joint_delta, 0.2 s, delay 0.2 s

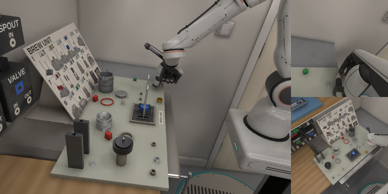R joints 9 15 125 -73 58 133, 521 -229 872, 27 -11 -96, -35 -94 1, 7, tips 24 46 154, 25 87 156, 9 61 105, -14 57 94, -31 56 84. Torso joints 478. Base. Camera 497 716 1342, 7 -86 -51, -98 -15 12

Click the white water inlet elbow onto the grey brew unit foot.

R500501498501502497493t500505500i500496500m500501500r500500500l500500500 B500500500
